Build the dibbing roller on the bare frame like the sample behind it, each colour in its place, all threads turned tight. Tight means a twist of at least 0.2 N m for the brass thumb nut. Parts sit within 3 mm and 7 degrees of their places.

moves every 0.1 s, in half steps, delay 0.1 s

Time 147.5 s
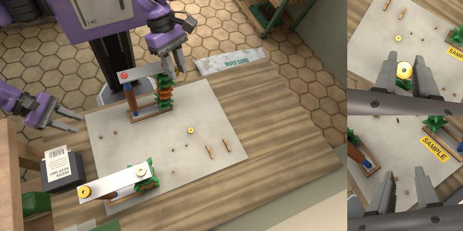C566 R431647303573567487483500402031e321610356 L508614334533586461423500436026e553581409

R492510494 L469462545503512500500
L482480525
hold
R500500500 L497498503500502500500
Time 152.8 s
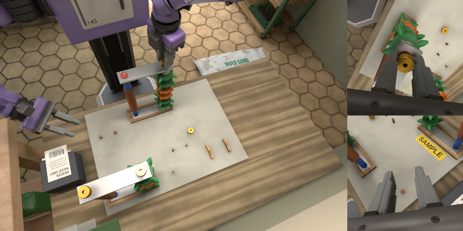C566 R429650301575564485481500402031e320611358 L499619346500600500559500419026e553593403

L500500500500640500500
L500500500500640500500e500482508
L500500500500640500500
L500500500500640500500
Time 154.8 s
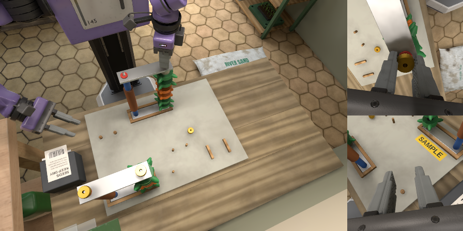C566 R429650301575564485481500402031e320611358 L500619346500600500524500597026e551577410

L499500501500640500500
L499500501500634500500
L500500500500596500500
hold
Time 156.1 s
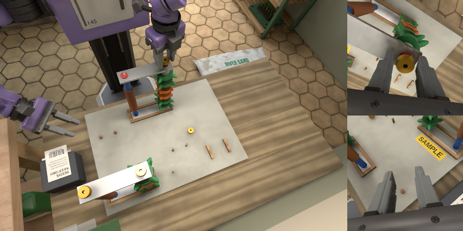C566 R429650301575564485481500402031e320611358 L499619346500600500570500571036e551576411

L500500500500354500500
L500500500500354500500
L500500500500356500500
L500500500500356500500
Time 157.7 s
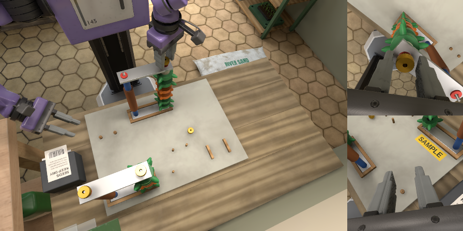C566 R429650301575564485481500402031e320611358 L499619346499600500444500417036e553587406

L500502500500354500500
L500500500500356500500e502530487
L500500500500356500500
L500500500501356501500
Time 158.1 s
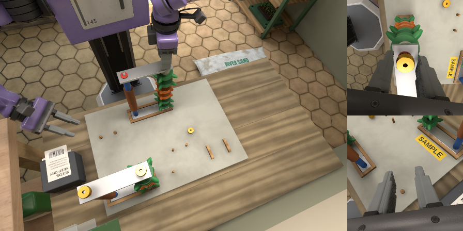C566 R429650301575564485481500402031e320611358 L499619346500600500523500403036e554590405

L500500500501362501500
L501500501501400501500
hold
hold
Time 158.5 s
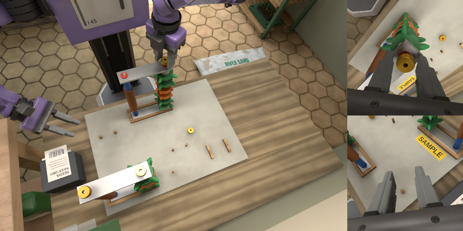C566 R429650301575564485481500402031e320611358 L499619346499600500584501446036e554595402

L499500501
hold
hold
L500500500500546500464
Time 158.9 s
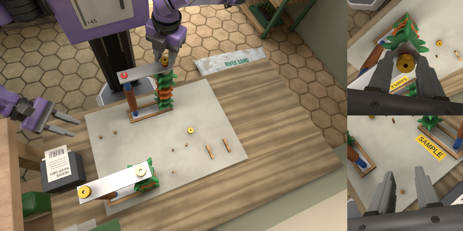C566 R429650301575564485481500402031e320611358 L499619346499600500588501453036e554595402

L500500500499592499500
L500500500499630499500
L500500500499642499500
L500500500500644500500
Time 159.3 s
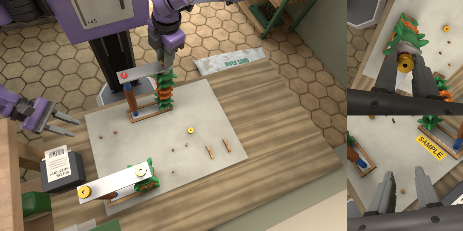C566 R429650301575564485481500402031e320611358 L499619346499600500555500417026e554593403

L500500500500644500500
L500500500499644499500
L500500500499644499500
L500500500497644500500
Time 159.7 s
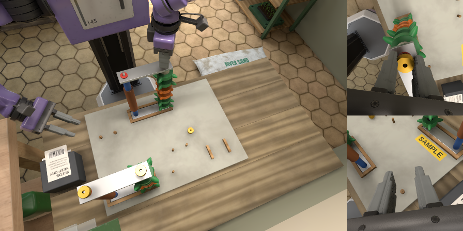C566 R429650301575564485481500402031e320611358 L499619346500600500476500403026e553588405

L500500500499646501500e500486508
L500500500499646501500
L500500500499646501500
L500500500499644501500
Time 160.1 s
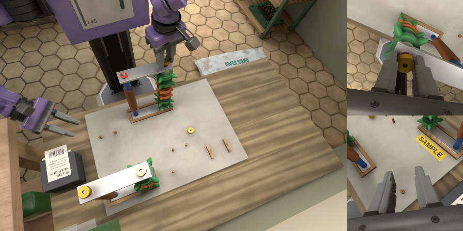C566 R429650301575564485481500402031e320611358 L499619346500600501412500452026e553585407

L499500499499644501500
L499500499499644501500
L499500499499646501500
L499500499499646501500
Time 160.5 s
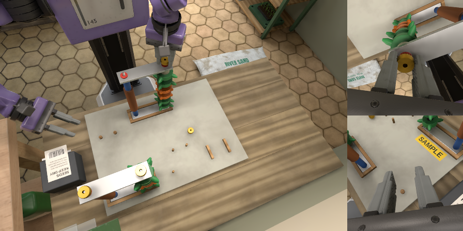C566 R429650301575564485481500402031e320611358 L499619346500600500405500532026e552582408

L497500500499646501500e500494506
L497500500499644501500
L497500500500644500500
L497500500500644500500
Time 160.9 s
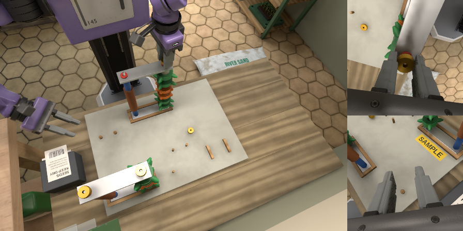C566 R429650301575565485481500402031e320611358 L499619346500600500460500592026e552580409

L497500500500646500500
L497500500500646500500
L497500500500646500500
L497500500500644500500
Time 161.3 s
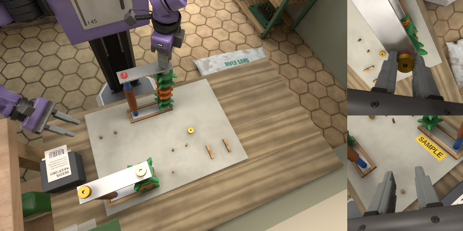C566 R429650301575564485481500402031e320611358 L499619346500600500541500591026e551577410

L497500500500638500500
L497500500500598500500
L499500501500554500500
hold
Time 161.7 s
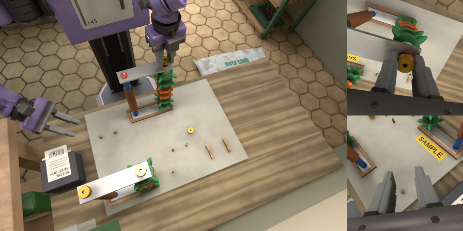C566 R429650301575564485481500402031e320611358 L499619346500600500590500543026e551575411

hold
hold
hold
L499500499501454501510e503510494
L499500499501408501500
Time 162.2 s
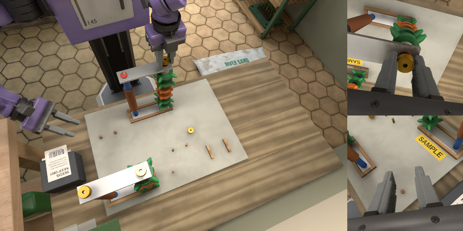C566 R429650301575564485481500402031e320611358 L499619346500600500592500539026e551575411

L499500499501370501500
L500500500500360500500
L501500501500356500500
L501500501500356500500
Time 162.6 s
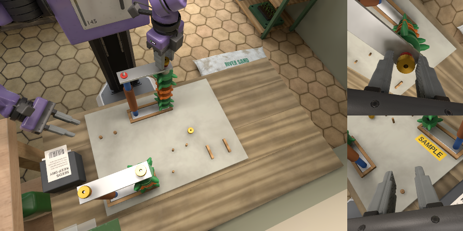C566 R429650301575564485481500402031e320611358 L499619346500600500554500584036e551577410

L500500500500354500500e505516493
L500500500501356501500
L500500500503356500500
L500500500503356500500
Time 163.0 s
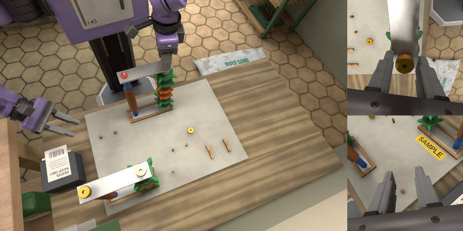C566 R429650301575564485481500402031e320611358 L499619346500600500474500597036e552579410

L500500500501354499500
L500500500501354499500
L500500500501354499500e503518492
L500500500500356500500
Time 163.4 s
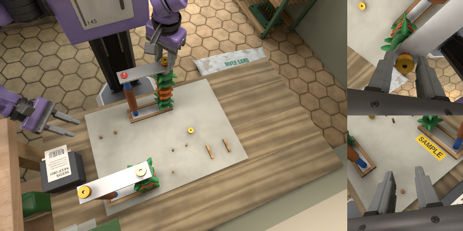C566 R429650301575564485481500402031e320611358 L499619346499600501411499546036e552581409

L500500500500356500500
L500500500501356499500
L500500500501356499500
L500500500501354499500e502520487
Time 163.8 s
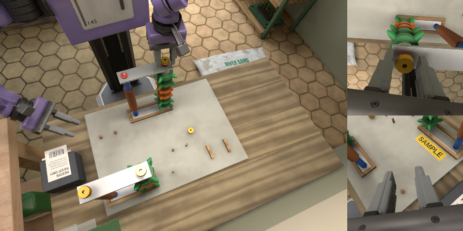C566 R429650301575564485481500402031e320611358 L499619346499600500406499466036e553584408

L500500500501354499500
L500500500501354499500
L500500500501356499500
L500500500501356499500
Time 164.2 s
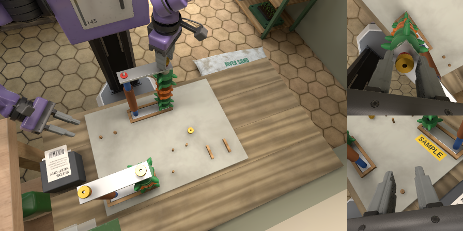C566 R429650301575564485481500402031e320611358 L499619346499600500462500407036e553587406

L500500500500356500500
L501500501500356500500
L501500501500356500500
L501500501501362499500e498528486
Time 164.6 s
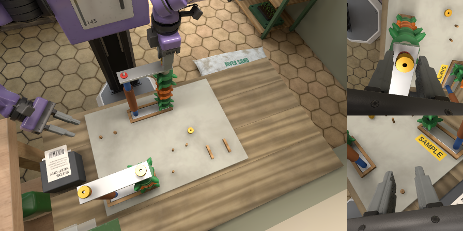C566 R429650301575564485481500402031e320611358 L499619346499600500543500410036e554591404

L500500500503400500500
hold
hold
L500500500500496500500
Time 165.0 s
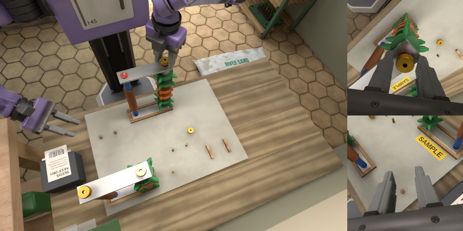C566 R429650301575564485481500402031e320611358 L499619346499600501588501452036e553594402

hold
hold
hold
L500500500499546499464
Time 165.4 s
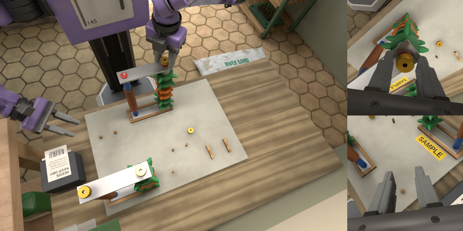C566 R429650301575564485481500402031e320611358 L499619346499600501589501454036e553594402

L500500500497592500500
L501500501497630500500
L501500501499642501500
L501500501500644500500
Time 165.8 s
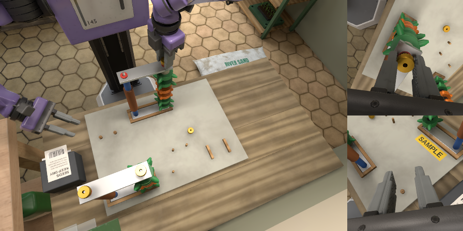C566 R429650301575564485481500402031e320611358 L499619346499600500556500417026e553592403

L500500500500644500500
L500500500499644499500
L500500500497646500500
L500500500497646500500
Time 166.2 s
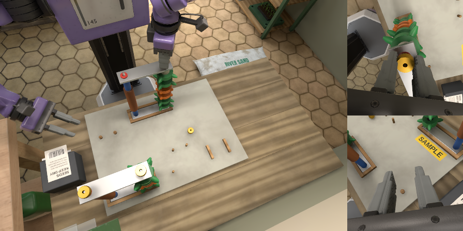C566 R429650301575564485481500402031e320611358 L499619346500600501476501403026e553588405

L500500500499646501500
L501500499499644501500
L501500499499644501500e498486507
L500500500499644501500
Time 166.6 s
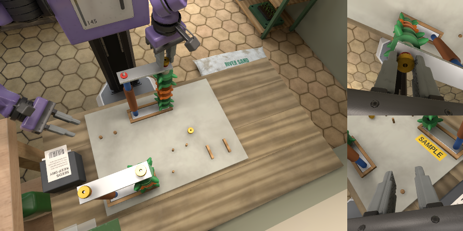C566 R429650301575564485481500402031e320611358 L499619346500600501412500452026e553584407

L499500499499646501500
L499500499499646501500
L499500499499646501500
L499500499499644501500
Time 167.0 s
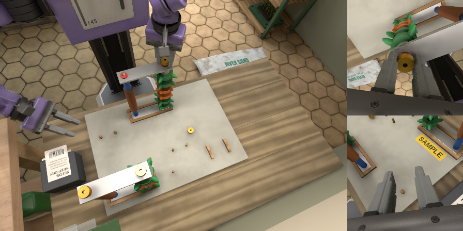C566 R429650301575564485481500402031e320611358 L500619346500600501405500533026e552581408

L499500499500644503500e500494506
L497500500500644503500
L497502500500646503500
L497502500500646503500
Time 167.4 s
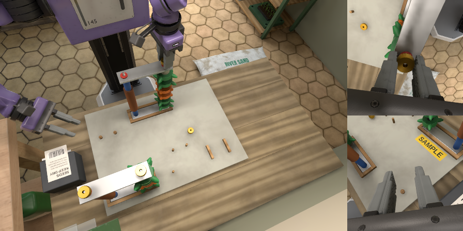C566 R429650301575565485481500402031e320611358 L500619346500600500460500592026e552579409

L497502500500646503500
L497502500500644500500
L497502500500644500500
L497502500500646500500
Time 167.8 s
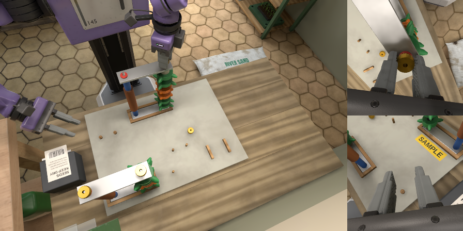C566 R429650301575564485481500402031e320611358 L500619346500600500541500591026e551577410

L497502500500638500500
L497502500500600500500
hold
hold
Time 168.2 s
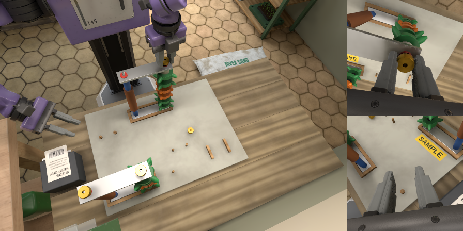C566 R429650301575564485481500402031e320611358 L499619346500600500590500543026e551575411

hold
hold
hold
L500500500500500500500
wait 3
L499500501500454500510
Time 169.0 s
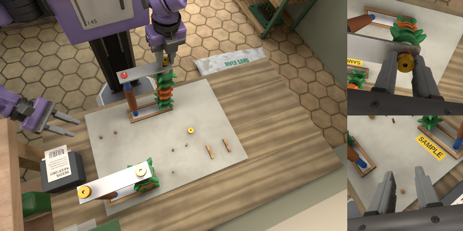C566 R429650301575564485481500402031e320611358 L499619346500600500592500539026e551575411

L499500501501408501500
L499502501501370501500
L500500500500358500500
L500500500500356500500
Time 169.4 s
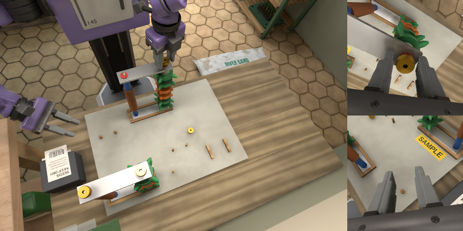C566 R429650301575564485481500402031e320611358 L499619346499600501570500571036e551576411

L500500500500354500500
L500500500500354500500e506514495
L500500500500354500500
L500500500500356500500
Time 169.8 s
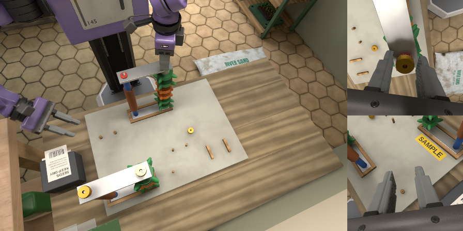C566 R429650301575564485481500402031e320611358 L499620346499600500495500600036e551577411

L500500500500356500500
L500500500500356500500
L500500500503356500500
L500500500503354500500
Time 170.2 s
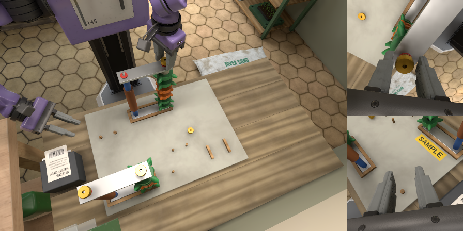C566 R429650301575564485481500402031e320611358 L499620346499600500423500564036e552579410

L500500500501354501500e503518492
L500500500500354500500
L500500500500356500500
L501500501501356499500
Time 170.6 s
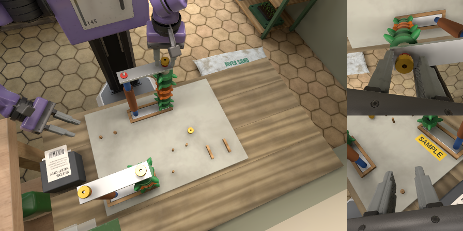C566 R429650301575564485481500402031e320611358 L499620346499600500401499486036e553581409

L500500500501356499500
L500500500501356499500
L500500500500356500500e503522489
L500500500501354501500
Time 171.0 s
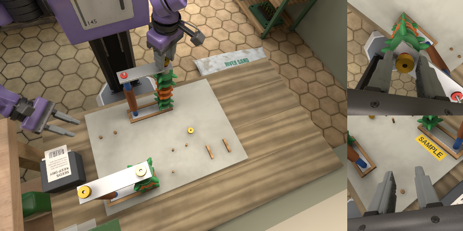C566 R429650301575564485481500402031e320611358 L499620346500600500444500417036e553584408

L500500500501354501500
L500500500501354501500
L500500500501356499500
L500500500501356499500
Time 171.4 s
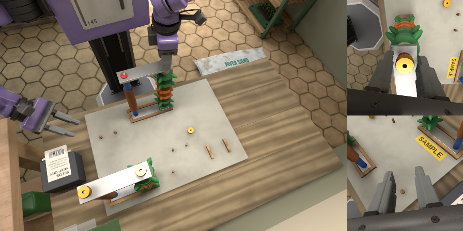C566 R429650301575564485481500402031e320611358 L499620346499600500523500403036e554587406

L499500501501364499500
L501500501501402501500
L501500501500446500500
hold
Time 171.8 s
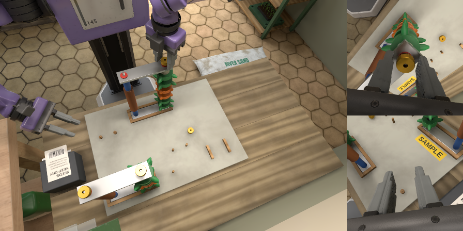C566 R429650301575564485481500402031e320611358 L499620346500600500584500446036e554590404

hold
hold
hold
L500500500500546500464
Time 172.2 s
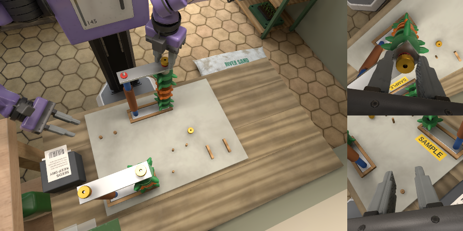C566 R429650301575564485481500402031e320611358 L499620346500600500589500454036e554591404

L500500500499592501500
L500500500499630501500
L500500500499642501500
L500500500500644500500
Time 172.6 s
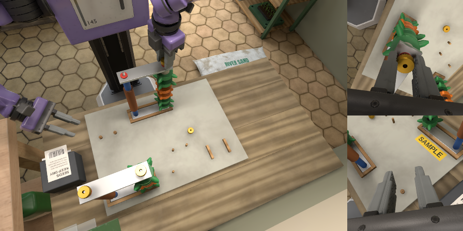C566 R429650301575564485481500402031e320611358 L499620346499600500555500417026e554589405

L500500500499644499500
L500500500499644499500
L500500500497644500500e498488507
L500500500497646500500
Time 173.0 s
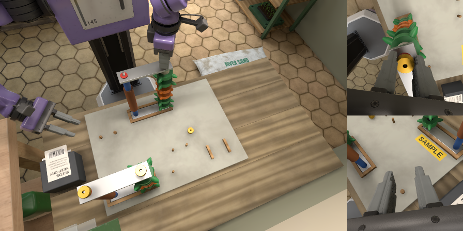C566 R429650301575564485481500402031e320611358 L499620346500600501476500403026e553585407

L500500500499646501500
L500500500499646501500
L500500500499644501500
L500500500499644501500
